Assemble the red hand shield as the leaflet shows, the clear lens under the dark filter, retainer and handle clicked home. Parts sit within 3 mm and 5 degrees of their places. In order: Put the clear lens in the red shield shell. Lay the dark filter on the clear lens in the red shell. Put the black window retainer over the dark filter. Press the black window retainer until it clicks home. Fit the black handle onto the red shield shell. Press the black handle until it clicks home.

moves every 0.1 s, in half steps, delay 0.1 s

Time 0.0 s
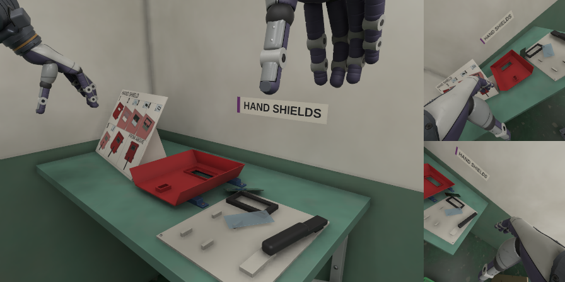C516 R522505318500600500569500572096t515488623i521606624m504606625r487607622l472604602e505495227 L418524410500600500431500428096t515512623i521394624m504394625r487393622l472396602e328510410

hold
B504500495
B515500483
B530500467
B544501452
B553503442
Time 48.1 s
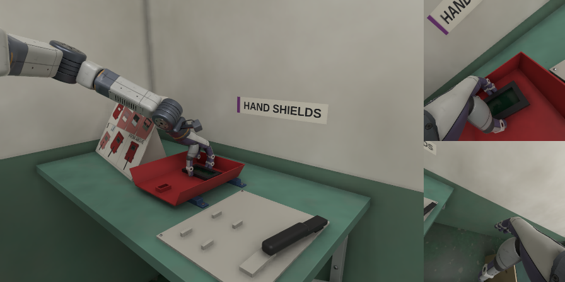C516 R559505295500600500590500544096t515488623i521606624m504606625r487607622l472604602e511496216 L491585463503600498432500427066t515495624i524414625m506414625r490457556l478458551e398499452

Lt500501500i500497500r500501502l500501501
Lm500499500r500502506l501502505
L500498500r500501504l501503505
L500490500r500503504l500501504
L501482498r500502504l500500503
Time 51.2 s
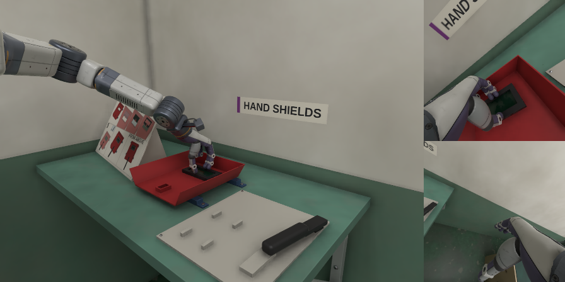C516 R557505294500600501590500544096t515488623i521606624m504606625r487607622l472604602e511496216 L492583461501600500431501427037t513479623i523428625m506428625r490460566l479461560e401499452

Lt504502502
Lt504501502i501498501m500498501
L494556501t504497501i500501500m500501500l500500499
L494542501t504502501i500497501m500497501
L494526501t503511501i500489501m500488501
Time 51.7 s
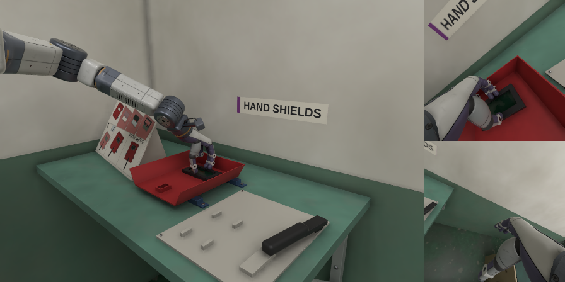C516 R558505294500600501590500544096t515488623i521606624m504606625r487607622l472604602e510495216 L492583461501600499431500428038t512479624i524426625m506427625r490460566l479461559e401499452

L494508501t503518500i500484500m500483500
L494494501t503520500i500482500m500483500
L499492504i500482499m500487500
L503492502t500504500i500494499m500496500
L502496501i499500500m500501500
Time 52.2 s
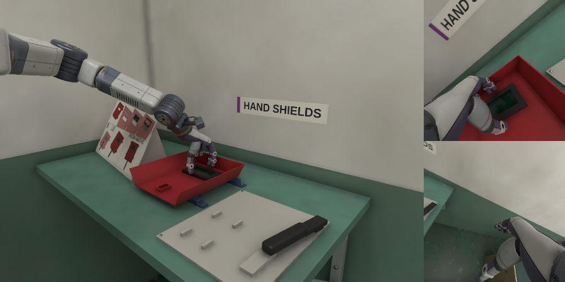C516 R559505296500600500590500544096t515488623i521606624m504606625r487607622l472604602e511496216 L492582461500600500431499428077t515498624i524406625m506407625r490460566l478461559e399498452

Li500502500m500502500
L502508501
L500516500i500501500
L500520500
L500518500
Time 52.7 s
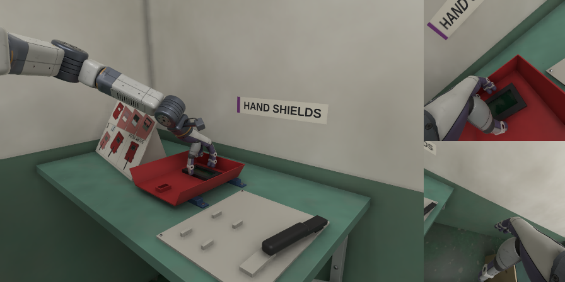C516 R559505296500600500590500544096t515488623i521606624m504606625r487607622l472604602e511495216 L492583461500600500431499428076t515499624i524408625m506408625r490460566l478461559e400499452

L500512500
hold
hold
Lt500493500i500507500m500506500
Lt500487500i500512500m500512500
Lt500497500i500502500m500501500
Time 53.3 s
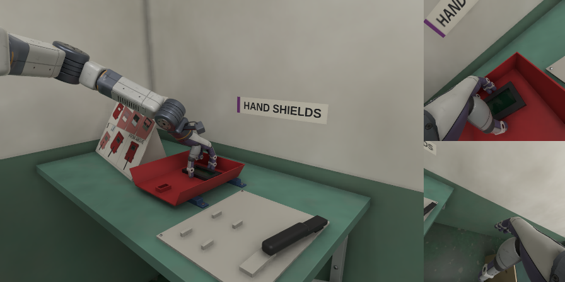C516 R559505295500600500590500544096t515488623i521606624m504606625r487607622l472604602e511495216 L492585461500600500431500428072t515497624i524410625m506410625r490460566l478461559e401500452

Lt500494500i500503500m500502500r500500499
Lt501487499i499506500m500505499r500500497l501500497
Lt501483499i499509500m500508499
Lr500500497
Lt501482499i500512500m500510499r500500497l501499498
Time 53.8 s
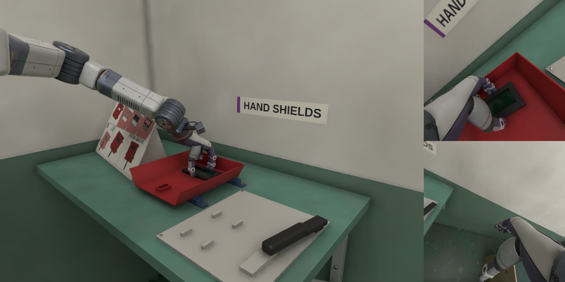C516 R559505295500600500590500544096t515488623i521606624m504606625r487607622l472604602e511495216 L492585461500600500431500428061t515490624i523415625m507414625r490460563l479461557e401500452

Ll501499498
Lt501482498r500500497l500500498
Lm499509499l500500498
Li499510499r500499497l500500498
hold
L500498500l500499498
Lr499499499
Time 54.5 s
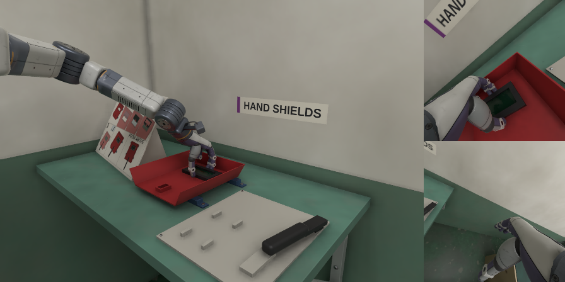C516 R559505295500600500590500544096t515488623i521606624m504606625r487607622l472604602e511495216 L492585461500600500431500428061t515491624i524415625m506415625r491459557l479460552e401500452

L500496500
hold
Lr500499499l500499500
L500496500
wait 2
L500500500t501478497i499512499m500510498r500499500
L500502500t501483499i499509500m500508499
Lt500494500i500503500m500503500
Lt500501500i500499500m500499500r500501500
Lt500503500i500497500m500497500
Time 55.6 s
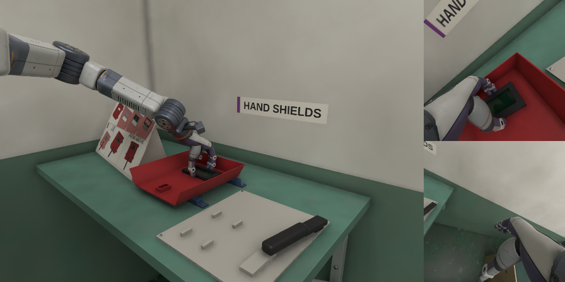C516 R559505295500600500590500544096t515488623i521606624m504606625r487607622l472604602e511495216 L492585461500600500431500428062t515492624i524415625m506415626r490457556l478458551e401500452

Lt500504500i500495500m500495500
hold
Lt500503500i500498500m500498500r500500502l500501501
Lt500501500l501502503
L500496500t500494500i500506500m500506500r500502509l501502508
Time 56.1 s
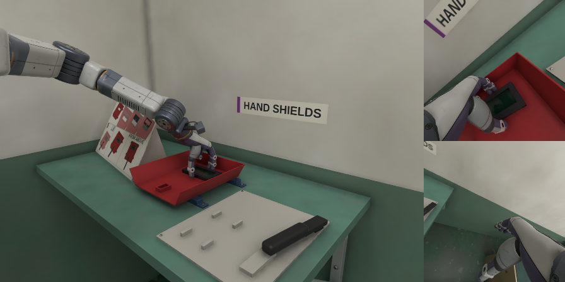C516 R559505295500600500590500544096t515488623i521606624m504606625r487607622l472604602e511495216 L492585461500600500431500428072t515496625i524410625m506410626r490458558l478459552e401500452

L501474498t500489500i500512500m500512500e492484502
L503450495500504500500t500489500i500512500m500512500e486474503
L516436479500514500500t500498500i500501500m500502500e496472502
L530436462500526500500t501492499i500503500m500504499r500499499l500500499e502474501
L544454447500534500500t500497500i500504500m500504500r500499500l500501500
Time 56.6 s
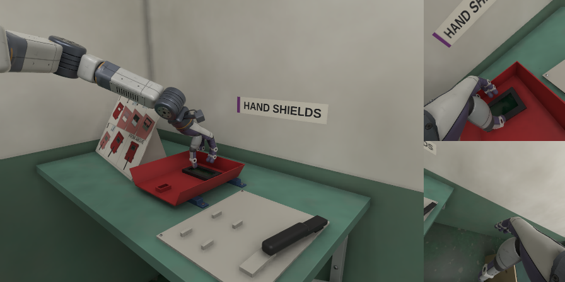C516 R559505295500600500590500544096t515488623i521606624m504606625r487607622l472604602e510495216 L494575459500600500427500432052t515487625i524420626m506420626r490460566l479461559e399496452

L550476442500538500500t500496500m500504500r500500501l500500501
L552492438500540500500t500495500i500503500m500503500r500500501l501500500
L552496438500540500500t501485498i499507499m500507498r500500497l500499498
L552500438500540500500t500501500i500499500m500499500r499500500l501500500e548492493
L552502438498540499500i500498500m500497500r500500501l500500501
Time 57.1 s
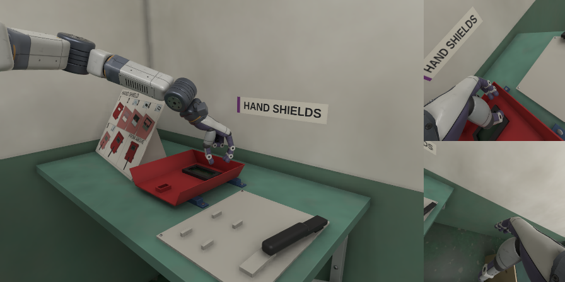C516 R559505295500600500590500544096t515488623i521606624m504606625r487607622l472604602e510495216 L507570444500600500408500460030t516474624i523428625m506428624r490460564l479460558e407494451

L552502438498540499500
L551502440500540500500m500499500
L551504440500540500500
L552504438500542500500
L550506437500542500500e560502477
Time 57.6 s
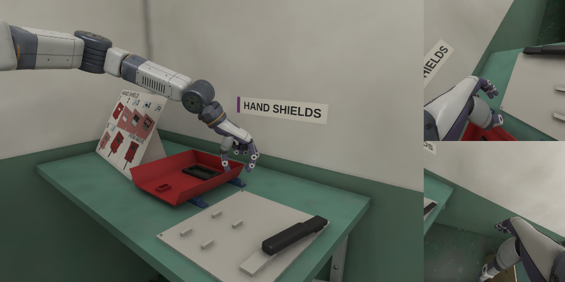C516 R559505295500600500590500544096t515488623i521606624m504606625r487607622l472604602e511495216 L520571428499600500400499495042t515482624i523425625m506424625r490460566l479461560e420493448

L550506437500540500500e560506474
L551508440500540500500e556514472
L551508440498540499500
L551508440498540499500
L550508437501542498500
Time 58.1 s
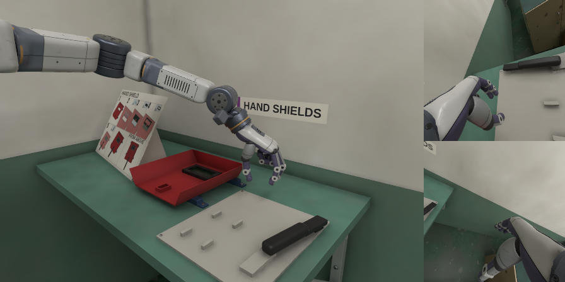C516 R559505295500600500590500544096t515488623i521606624m504606625r487607622l472604602e511495216 L533573412499600499405499530042t515482624i523425625m506424625r490460566l479461560e435496441

L552508438501542498500
L551508440500540500500
L551510440500540500500
L551510440501540498500e569532430
L552512438501542498500e571526417
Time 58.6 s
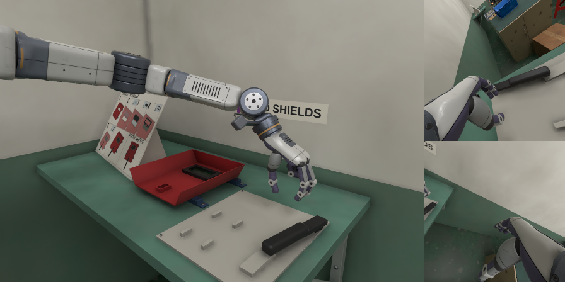C516 R559505295500600500590500544096t515488623i521606624m504606625r487607622l472604602e511495216 L546575397499600500421499562042t515482624i523425625m506424625r490460566l479461560e449506429

L551514440501540498500
L542518451500532500500
L529522466500524500500
L515516484
hold
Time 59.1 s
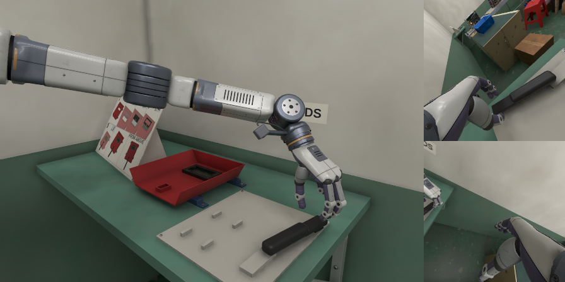C516 R559505295500600500590500544096t515488623i521606624m504606625r487607622l472604602e511495216 L556579385499600500442500581042t515482624i523425625m506424625r490460566l479461560e465513407

hold
hold
hold
L500512500502500501500
L499522502
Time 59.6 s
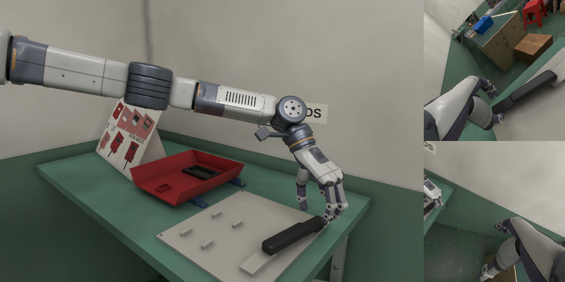C516 R559505295500600500590500544096t515488623i521606624m504606625r487607622l472604602e511495216 L557580385500600500442500581042t515482624i523425625m506424625r490460566l479461560e467513404

L497528501
L499524502
L500522500
L500518500
L500510500
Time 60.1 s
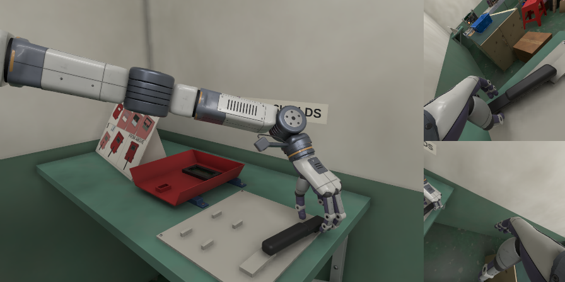C516 R559505295500600500590500544096t515488623i521606624m504606625r487607622l472604602e511495216 L556586385499600500442499582042t515482624i523425625m506424625r490460566l479461560e467516400

hold
hold
Lt500494500i500506500m500505500
Lt500487500i500512500m500511500
Lt500488500i500512500m500511500
Lt500489500i500511500m500512500
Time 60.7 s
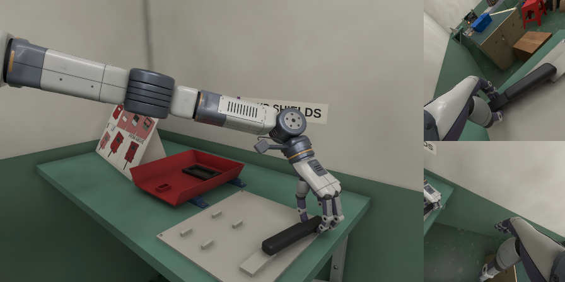C516 R559505295500600500590500544096t515488623i521606624m504606625r487607622l472604602e511495216 L556587385499600501442499581026t515474625i524433626m506432625r490460566l479461560e468517399

Lt500496499i500502499m500500499
Lt501487496i499504498m500502498r500500498l500500498
Lt502479492i498508496m499505496r500500497
Lt502479493i498510497m499508497l501500497
L500498500t502479493i498513496m499511496r500500497
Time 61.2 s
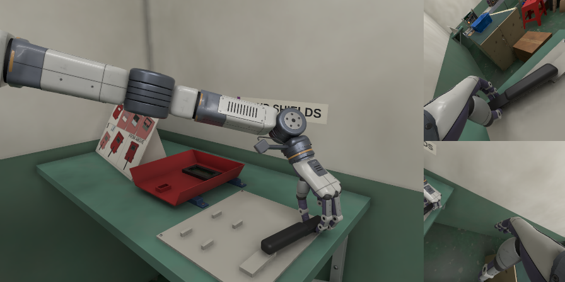C516 R559505295500600500590500544096t515488623i521606624m504606625r487607622l472604602e511495216 L556587385499600501442499581023t515471624i524434625m506433625r490460564l479461558e468517399

L500488500t503480494r500500497l501499498
L495476504r500500497l500500498
L474470514r500500497l500500498
L450470525500498500500e449478603
L428470537499496502500t502479493r500499497l500499498e430472614
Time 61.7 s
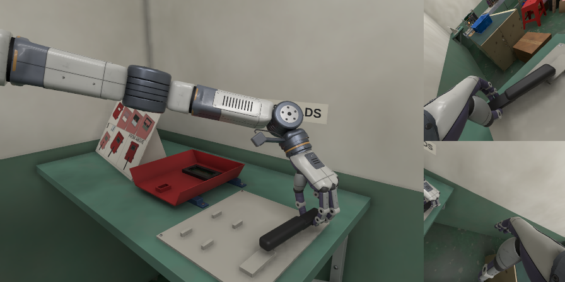C516 R559505295500600500590500544096t515488623i521606624m504606625r487607622l472604602e511495216 L553582386499600501442499581023t516472624i523434625m506434625r491460560l479460554e465515406

L413470541498494503500e422470609
L402474544498494503500e409472603
L401474543497494501500m500509497r499499499l500499498
L401476545497496501500
L403476546498496503500
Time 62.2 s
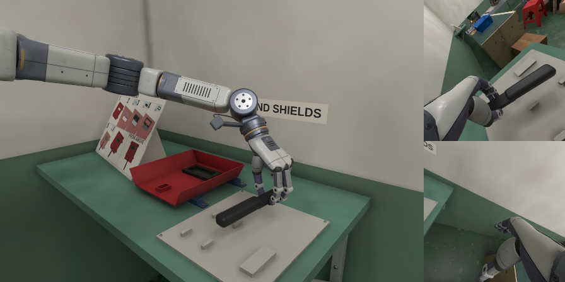C516 R559505295500600500590500544096t515488623i521606624m504606625r487607622l472604602e511495216 L530575397499600500437499578023t515472624i523434625m506434625r490458557l478459552e444508433

L403478546498494503500t501479494r500499499e406476556
L401480545498494503500e403476549
L401482545498494503500e402482541
L400480547498494503500e396482535
L402480548499494502500e396480528
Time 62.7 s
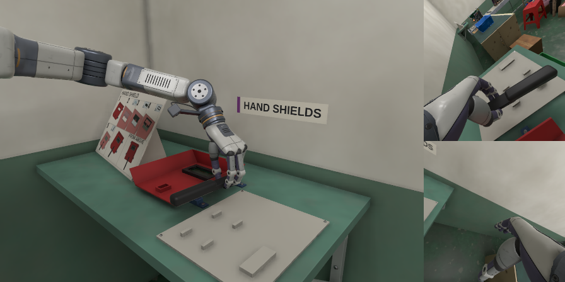C516 R559505295500600500590500544096t515488623i521606624m504606625r487607622l472604602e511496216 L505570409497600499434499575023t515472624i523434625m506434625r490458556l478459551e419503448

L402484548499494502500e394486519
L400488547498494503500e394488512
L400492547496494502500e394488505
L403504546496496502500e400488499
L408520545498496503500
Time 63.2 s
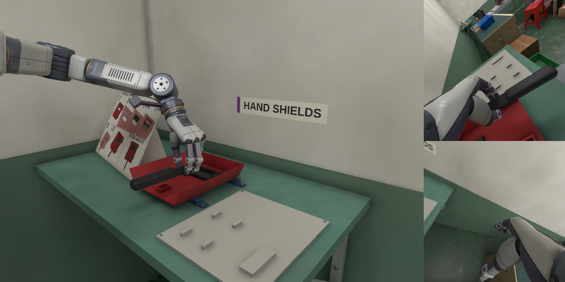C516 R559505295500600500590500544096t515488623i521606624m504606625r487607622l472604602e510495216 L480567421496600497430500571023t515472624i523434625m506434625r490458556l478459551e392499452

L432538535499496502500
L464550519
L488542507
L499522502501500503500
hold
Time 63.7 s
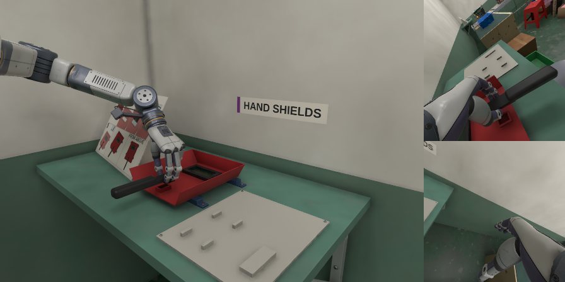C516 R559505295500600500590500544096t515488623i521606624m504606625r487607622l472604602e511495216 L468576427496600496428500569023t515472624i523434625m506434625r490458556l478459551e379499451

L501498498
hold
L497500501
L487504508
L476508518500498500500
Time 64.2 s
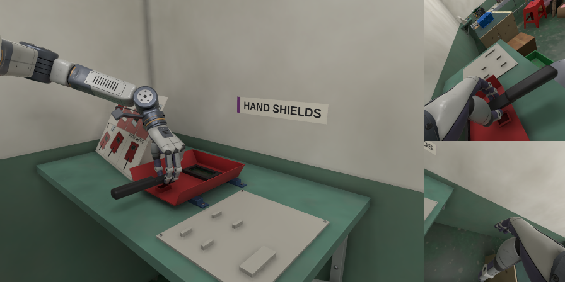C516 R559505295500600500590500544096t515488623i521606624m504606625r487607622l472604602e511495216 L468576427495600496428499569023t515472624i523434625m506434625r490458556l478459551e379499451

L475512520
L479514517
L489516510
L498516503t503479493r500499500
L500514500
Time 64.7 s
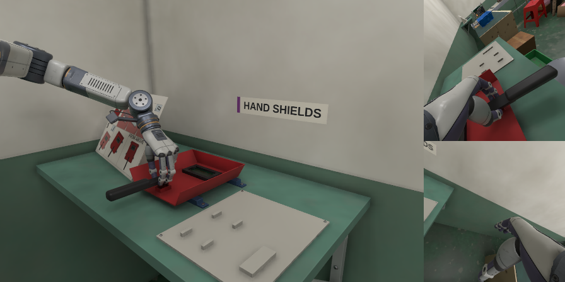C516 R559505295500600500590500544096t515488623i521606624m504606625r487607622l472604602e511495216 L463580431495600496428499569023t515472624i523434625m506434625r490458556l478459551e375499450

L500512500
L500512500
L501512498
L501508498
Lt502485496i499509498m500507498
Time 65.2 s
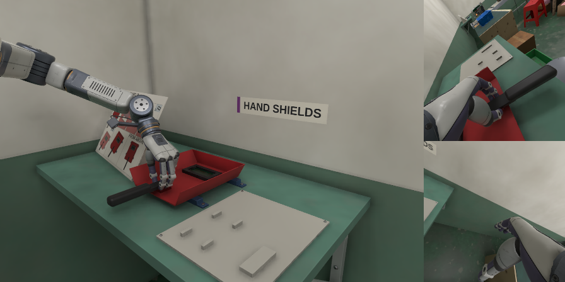C516 R559505295500600500590500544096t515488623i521606624m504606625r487607622l472604602e511495216 L463583431495600496427499569023t515472624i523434625m506434625r490457556l478459551e376500451

Lt500495499i500503499m500502499
Lt500501500i500499500m500499500
Lt500503500i500496500m500496500
Lt500505500i500494500m500494500
Lt500506500i500494500m500494501r500500503l501502503
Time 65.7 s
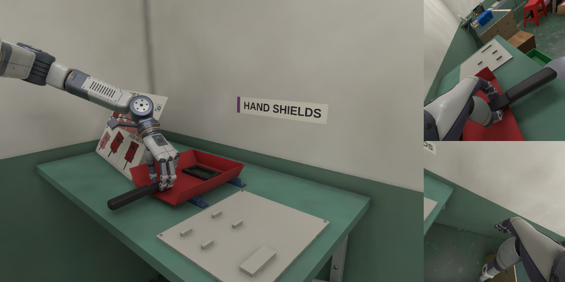C516 R559505295500600500590500544096t515488623i521606624m504606625r487607622l472604602e511495216 L463583431495600496427499569029t515475625i523431626m506431625r490457556l478459551e377500451

Lt500504500i500497500m500497501r500502506l500502505
Lm500499500r500504505l500501504
L499498502r500502505
L504490505504500498500r500501504l500500502
L507482507505500496500r500499503
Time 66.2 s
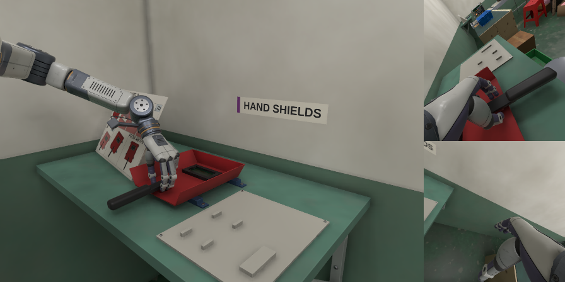C516 R559505295500600500590500544096t515488623i521606624m504606625r487607622l472604602e511495216 L463583431495600496427499569038t515480625i523427626m506427625r490460563l478460556e377500451

L509478508504502493500r500500502l500500502
L508478510504502493500
L500482512l501500502
L491486513
L482492517
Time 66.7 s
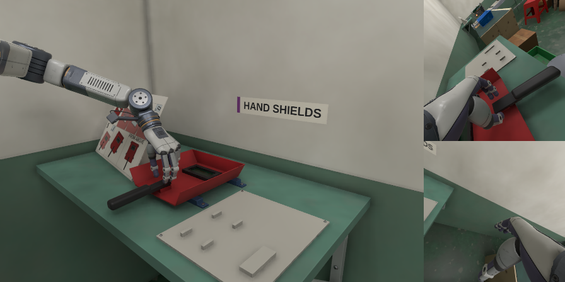C516 R559505295500600500590500544096t515488623i521606624m504606625r487607622l472604602e511495216 L464578434499600500428499569038t515480625i523427626m506427625r490460566l479460559e375499450

L479498522t500499500
L481502519
L488502511
L495502504
hold
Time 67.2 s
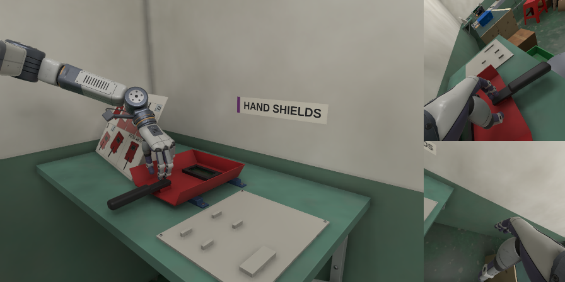C516 R559505295500600500590500544096t515488623i521606624m504606625r487607622l472604602e511495216 L460577437499600500428500569037t515479625i523427626m506427625r490460566l479460559e371498449

hold
L500510500
L499518502
L499524502
L500524500
L499530502m500499501
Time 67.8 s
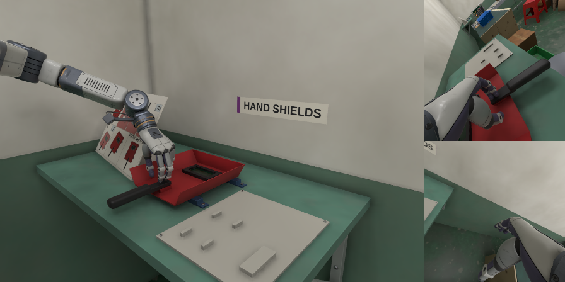C516 R559505295500600500590500544096t515488623i521606624m504606625r487607622l472604602e511495216 L460579437500600500428500569036t515479625i523428625m506428624r490460566l479460559e372499450

L498538503
L497542505i501497501
L494548506m500495503
L493548507i501494502m500493503
Li501492503m500491504
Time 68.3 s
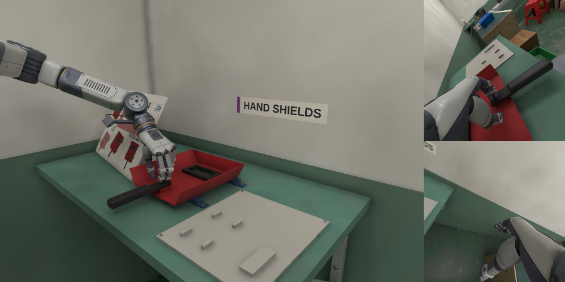C516 R558505294500600500590500544096t515488623i521606624m504606625r487607622l472604602e510495216 L461580437503600498428503569032t515479625i523432623m506433623r490460566l479460559e372499450

Li501491504m500490504
L492546509505500508500i501490504m500489505
Li501489504m500488505
L493536507i501488504m501487504
L493516507i501488503
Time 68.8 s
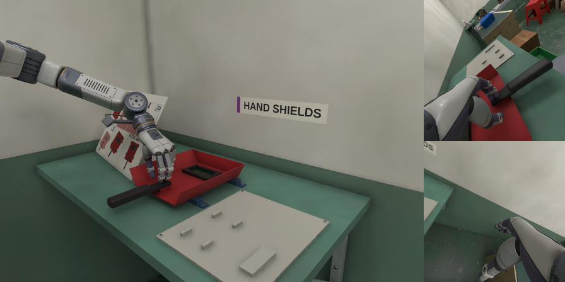C516 R558505294500600500590500544096t515488623i521606624m504606625r487607622l472604602e510495216 L461580437503600498428503569033t515479625i523431624m506431624r490460566l479460559e372500450

L493486503t500511500i500476501m500476502
L495450497t500522500i500463497m500464498
L492414487i500477497m500473497
L478396476i500498499m500497498
L470398469i500509501m500509500
